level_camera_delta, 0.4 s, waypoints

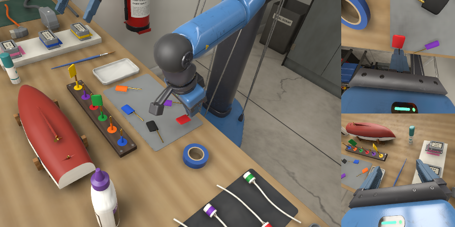R -267 365 761, -32 64 -70, -90 0 43, 94. L 97 472 478, 31 92 25, -58 -2 81, 2. Camera 523, 6 71 70, 100 -8 0

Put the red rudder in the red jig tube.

R500500500 L459484516496520542498
